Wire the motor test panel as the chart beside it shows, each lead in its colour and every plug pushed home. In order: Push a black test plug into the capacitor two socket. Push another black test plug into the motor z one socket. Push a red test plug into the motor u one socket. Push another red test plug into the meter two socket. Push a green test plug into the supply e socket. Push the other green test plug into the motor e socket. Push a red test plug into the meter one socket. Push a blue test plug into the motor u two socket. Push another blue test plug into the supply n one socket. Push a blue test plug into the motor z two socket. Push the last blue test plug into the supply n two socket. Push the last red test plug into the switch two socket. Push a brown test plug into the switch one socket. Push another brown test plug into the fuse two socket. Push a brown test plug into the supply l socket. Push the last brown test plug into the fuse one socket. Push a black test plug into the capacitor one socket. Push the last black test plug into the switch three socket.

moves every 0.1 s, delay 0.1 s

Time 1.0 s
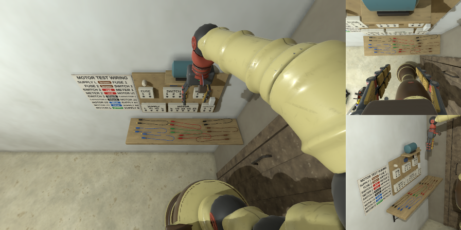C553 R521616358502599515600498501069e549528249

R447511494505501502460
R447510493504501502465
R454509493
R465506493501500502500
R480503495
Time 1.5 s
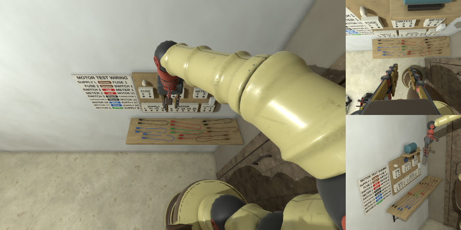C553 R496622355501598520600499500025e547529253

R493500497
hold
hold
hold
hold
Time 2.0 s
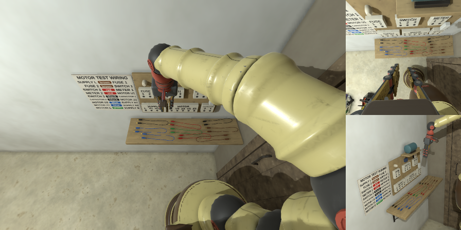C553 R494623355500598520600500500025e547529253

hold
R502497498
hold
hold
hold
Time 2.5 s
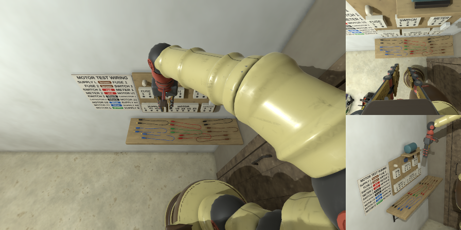C553 R494622355500598520600500500025e547529253

hold
B501501500
B507507500
B516517500
B525526499
B530531499
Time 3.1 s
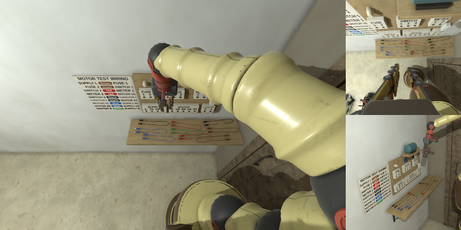C553 R493622356499598521600501500025e543529257

B531532499
B526527500
B516517500
hold
hold
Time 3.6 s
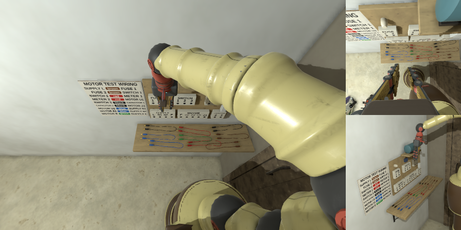C554 R496623353500598520600500500025e551528248

hold
hold
hold
hold
hold
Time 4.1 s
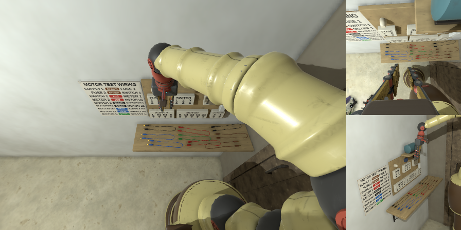C553 R494622356500598520600500500025e546529254

hold
hold
hold
hold
R500502501
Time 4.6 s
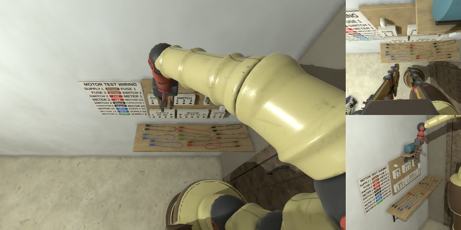C553 R494622355500598521600500500025e547529254

R500505500e498506503
R501508498e499511501
R502512497e499516501
R503515497e499519502
R502521498e498522503
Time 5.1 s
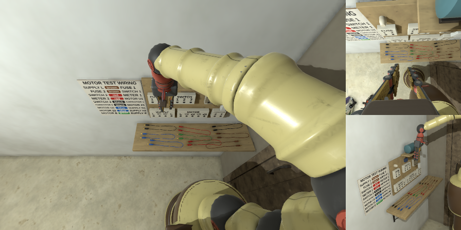C553 R494622355500598520600500500025e547530253

R501525499e498523504
R501527500e497523505
R501523499e498522503
R502520498e499522502
R502518498e499522502
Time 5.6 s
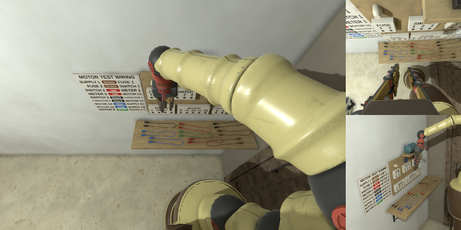C553 R494624355500598520600500500025e547530253

R502520498e498522503
R501521499e498522503
R501520499e498522503
R501520499e498522503
R501519499e499521502
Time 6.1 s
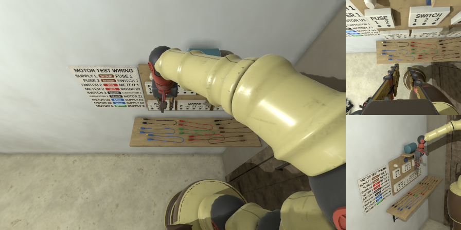C553 R494624355500598520600500500025e547530254

R502519499e499521502
R502518499e499521502
R501520499e498521503
R501520498e498521503
R501520498e499521502
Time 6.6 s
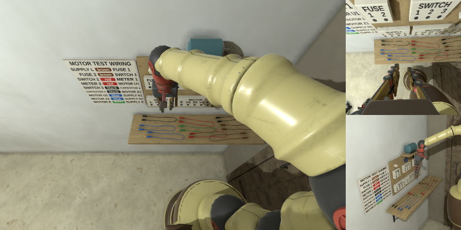C553 R494624355500598520600500500025e547530254

R501518499e499521502
R501518499e499521502
R502519499e499521502
R502520499e499521502
R501520499e498521503
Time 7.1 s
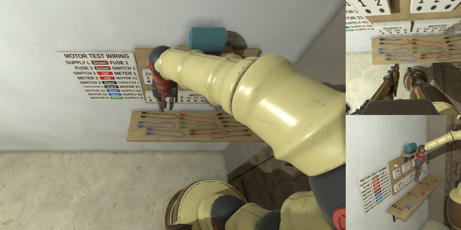C553 R494624355500598520600500500025e547530254

R501519499e498521503
R501518499e499521502
R501518499e499521502
R501518498e499521502
R502519498e499521502
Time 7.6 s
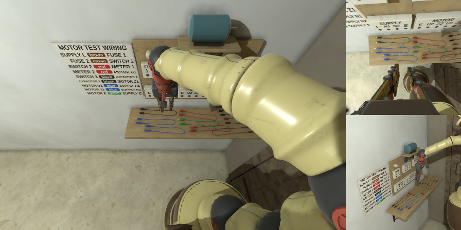C553 R494624355500598520600500500025e547530254

R502520499e499521502
R501519499e498521503
R501515499e499520502
R501510499e499518501
R501506499e499512501
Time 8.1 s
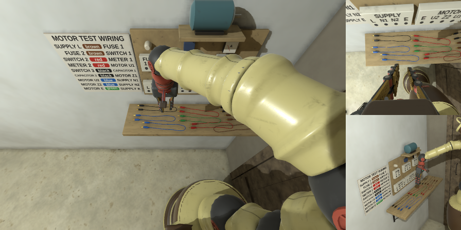C553 R494623355500598520600500500025e547530253

hold
hold
hold
hold
hold
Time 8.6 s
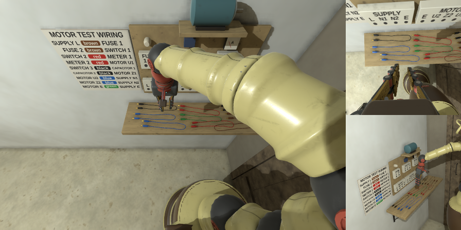C553 R494622355500598520600500500025e547529253

R499490497500497499500
R494482496499494499500
R484484498499488498500
R475495501499484497500
R469511503498481496500
R466522504498480496500
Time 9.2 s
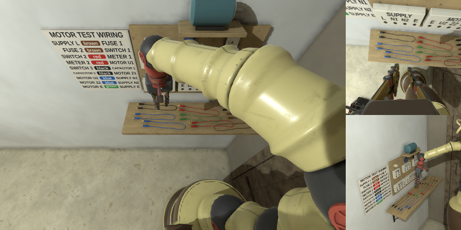C553 R486618355500598519598496518025e543529259

R465531504498480497500
R465534504499480497500
R466535505499480498500
R468534508498480498500
R472532513498480498500
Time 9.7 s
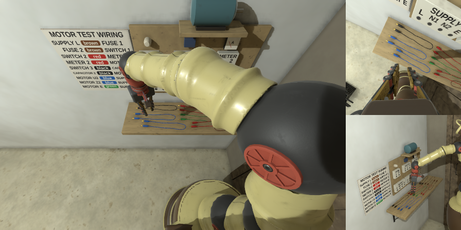C553 R468635358501599515585491552025e530533272

R475530517499480498500
R479526522499480499500
R482523525499480499500
R485521530499480498500
R487520533499480498500
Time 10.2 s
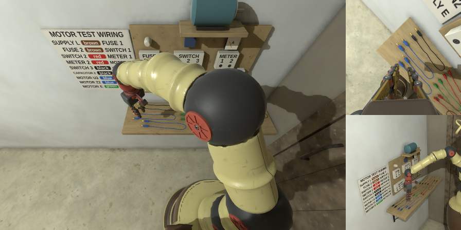C553 R456650368501599512561490579025e517542288

R489517536499480499500
R491515537499480499500
R494515539499480499500
R495517540499481499500
R496522537499482499500
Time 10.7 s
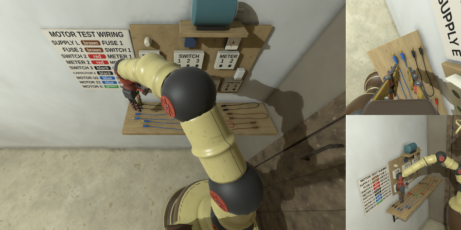C554 R450660387501600508529492595025e508554305

R497526531500484499500
R499524520500489500500
R501517510501494500500
R501507503
R501501499
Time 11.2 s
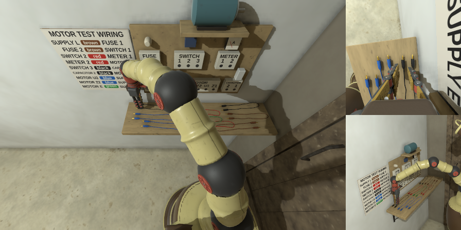C554 R449672399501600506508494599025e504563313

hold
hold
R502503499502499500500
R502508498505497500500
R502511497505497500500
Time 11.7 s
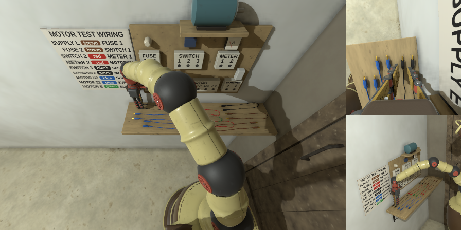C554 R449673399501600509507491599025e504562312

R501511497504498501500
R501510500503499501500
R502510500
R501507500
R501504500
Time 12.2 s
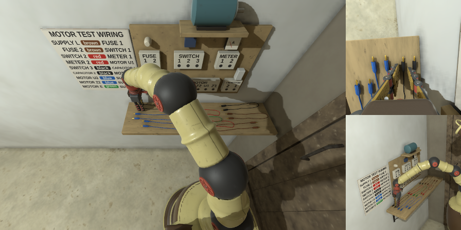C554 R449680399500599514505486599025e504563312

hold
R501503500
R501503499500500500475
hold
hold
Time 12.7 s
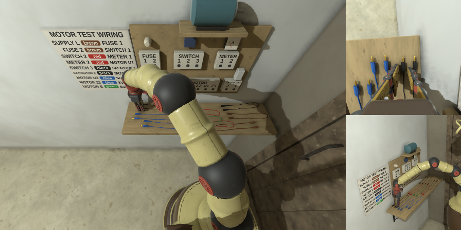C553 R449680399501599513505487599025e503563313

hold
hold
hold
hold
hold
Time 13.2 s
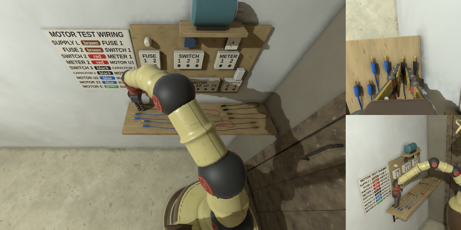C553 R449680399501599513505487599012e503563313

hold
hold
hold
hold
R505490498501501500500
R510478495501504501500
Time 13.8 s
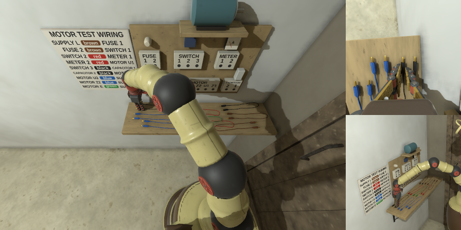C554 R449680399500599514505486599012e504563313

R522466490501508502500
R535462485501512502500
R547467484504517506500
R557471480504518506500
R556481481501517503500
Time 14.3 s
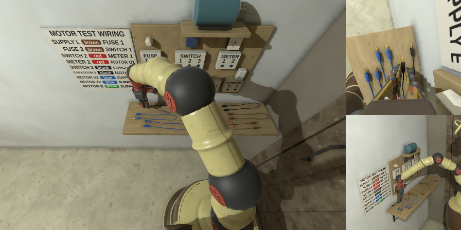C554 R465666393499599517524484596012e519548299

R552486485500517501500
R553488486500517501500
R555486487501517502500
R558485489502518503500
R558485491502519503500
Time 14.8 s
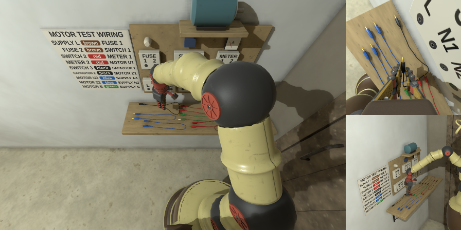C554 R490659386499598520550483585012e530540289

R558487496502519503500
R557487500501518503500
R558487502501518503500
R558486502502518503500
R558485500502518503500
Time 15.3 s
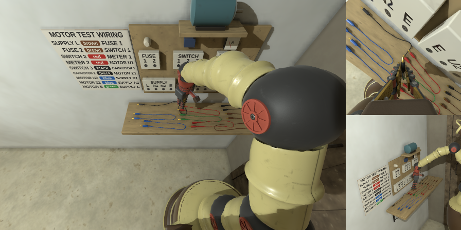C554 R522653385499597523578486561012e543535277

R558484499502518504500
R558484499502518504500
R558483499502518504500
R558483499501517503500
R557483499501517504500
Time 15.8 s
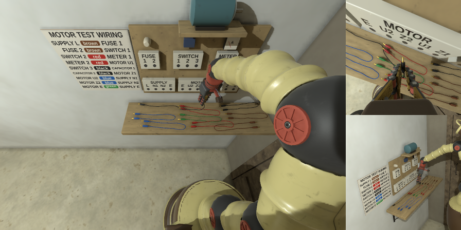C553 R551645385498596528594492533012e550533270

R556485501502517504500
R553488503502516504500
R544495508501514503500
R533502513501512502500
R520506514501508501500
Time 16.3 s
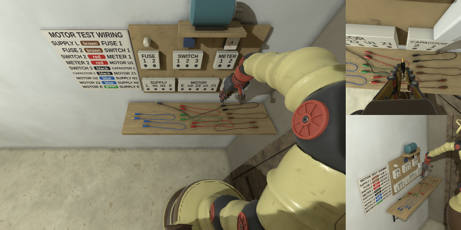C553 R576641387499595530600499506012e554533274

R509506511501504501500
R503502505
hold
hold
R499499499
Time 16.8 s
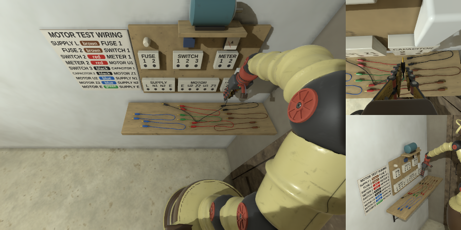C554 R580643390499595531600501501012e556534276

hold
hold
hold
R499499499
hold
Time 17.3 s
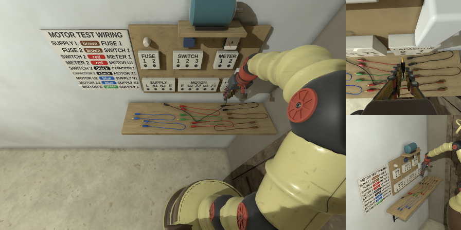C553 R580643391499595531600501501012e556534276

hold
hold
R502498502
R502497504
R502498505
R501498504
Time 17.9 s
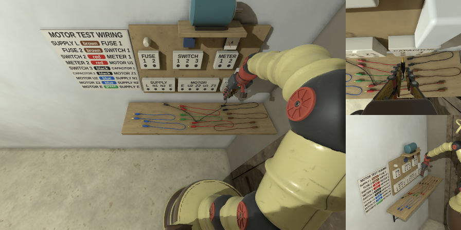C553 R580643392499595531600501501012e556535278

R500498503
R500497503
R500494503
R500492504
R500491504
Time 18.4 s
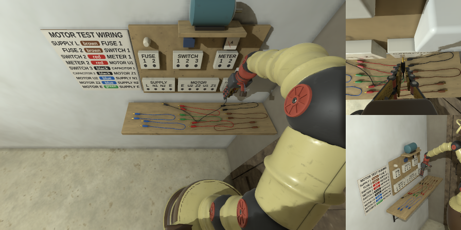C553 R581642394499595531600501501012e556535280

R500492502
R500490503
R500490504
R500491505
R500494507
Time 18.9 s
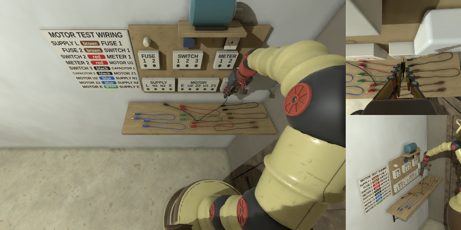C553 R580641394499596529600501501012e556535280

R500495509
R500496510
R500496513
R500496513
hold
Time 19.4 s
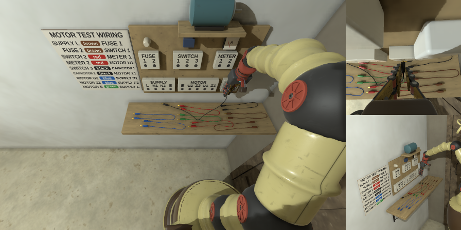C553 R580640398499596529600501501012e557536285

hold
R500498505
R500499502
R500499501
hold
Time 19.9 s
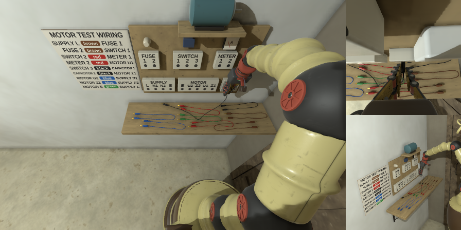C553 R580640397499595530600501501012e557535283

hold
R500498502501500500514
R500498502501500500510
hold
hold
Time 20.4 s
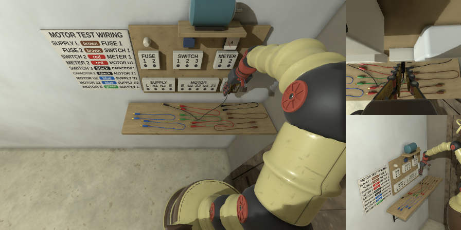C553 R581640397499595530600500501014e557535282

hold
hold
R499495496
R498489492501499500500
R492484487501496498503
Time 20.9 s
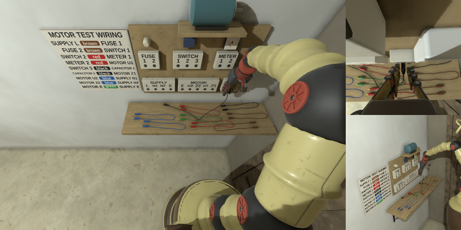C554 R580639396499595531600500502022e556535279

R481483481501492497500
R468492482501487495500
R457504488501484494500
R452515494501483493500
R450518497501482493500
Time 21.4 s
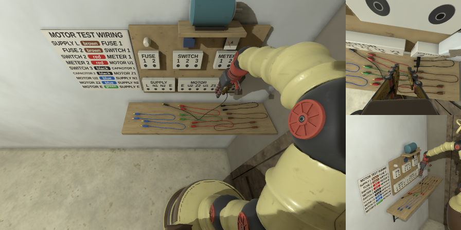C553 R564638390501594533597491523025e551532271

R451517497501482493500
R452515496501482494500
R453514496501483494500
R454513496502483494500
R455513496501482494500
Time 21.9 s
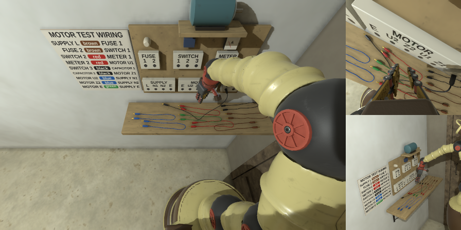C553 R539647389503593535583478551025e546533271

R456512497501482493500
R457511498501482493500
R458511499501482493500
R460511501501483493500
R461512503501483493500
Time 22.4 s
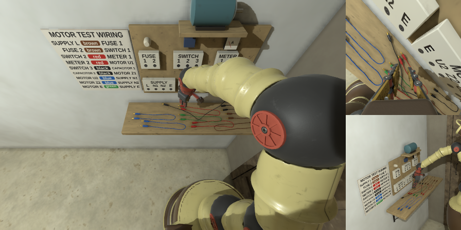C553 R516653388505592538559467574025e540535276

R463512506501483494500
R464512509501482493500
R467512513501482493500
R468514515501483493500
R473518518501484493500
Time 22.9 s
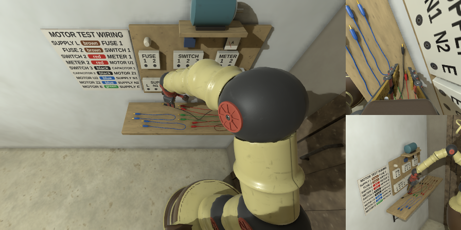C553 R498661394505591540529460587025e532540286

R480523519501486494500
R488524517501490496500
R496519512501494498500
R500510506501497499500
R502503501
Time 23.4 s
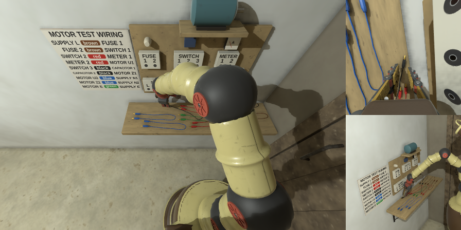C554 R492672401506591541511458590025e526546296

hold
hold
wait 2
R502498499
R503498499
hold
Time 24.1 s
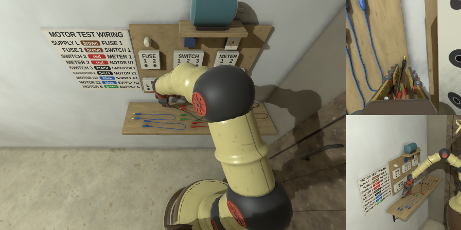C554 R492672402506591542511458590025e526547296

hold
hold
R500503501500503500500
R500507504500506500500
R500512506500507501500
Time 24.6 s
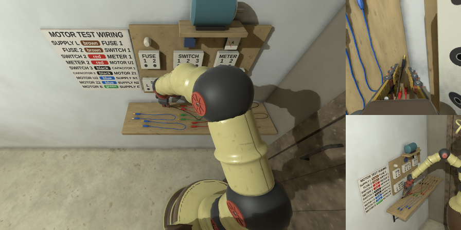C553 R492674403507591542515458589025e524548298

R501512506500506501500
R502511504
R501508503
R501505501
R501503501
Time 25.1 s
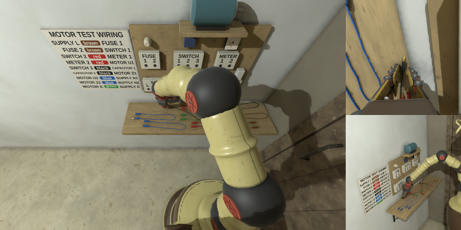C553 R492679405509591541520458589025e523551302

R501503501500500500486
hold
hold
hold
hold
